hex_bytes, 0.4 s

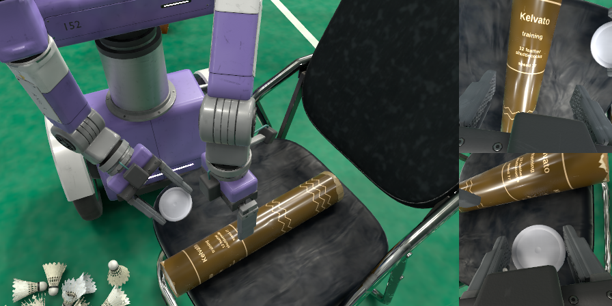R -114 679 467, 69 67 -26, -65 43 -63, 67. L -4 628 416, 0 100 0, -54 0 84, 94. Camera 1161, 0 75 66, 100 0 0

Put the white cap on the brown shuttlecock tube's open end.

8E8A387728C57B1B6463A800800800800800800000
